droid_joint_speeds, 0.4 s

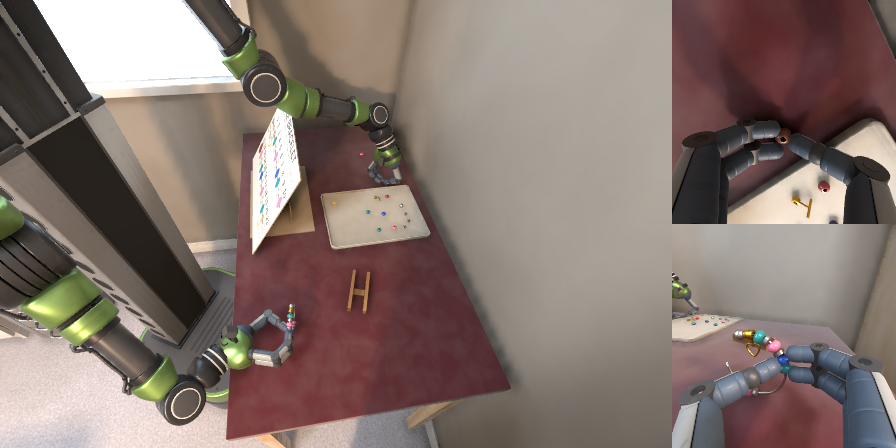R joints 15 0 45 85 -87 -53, 465 -96 64, 80 60 1, 59 -79 16, 5, tips 0 -12 129, 12 11 130, -12 11 130. L joints 40 21 49 41 -52 104, 515 506 1, -1 1 -100, 96 -28 -1, 5, tips 0 12 129, 12 -13 131, -12 -7 130. Torso joints 755. Base. Camera 625 -303 732, -20 61 -77, 94 35 2

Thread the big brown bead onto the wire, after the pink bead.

[0.00, 0.00, 0.00, 0.00, 0.00, 0.00, 1.00, 0.000, 0.000, 0.000, 0.000, 0.000, 0.000, 0.000, 0.000, 0.000, 0.00, -0.07, 0.21, -0.07, -0.11, 0.11, 1.00, 0.000, 0.000, 0.000, 0.000, 0.000, 0.000, 0.000, 0.000, 0.000, 0.000, 0.000, 0.000, 0.000]
